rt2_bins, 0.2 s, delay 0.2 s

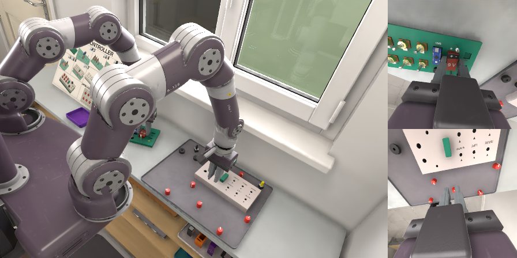R 403 -300 860, 0 0 -100, 0 -100 0, 14. L 463 95 779, 1 0 -100, 42 -91 0, 28. Base. Camera -137 -519 1507, 66 41 -63, 60 -79 13

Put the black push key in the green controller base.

0 128 128 128 128 128 128 218 138 101 152 128 114 111 178 128 128 128
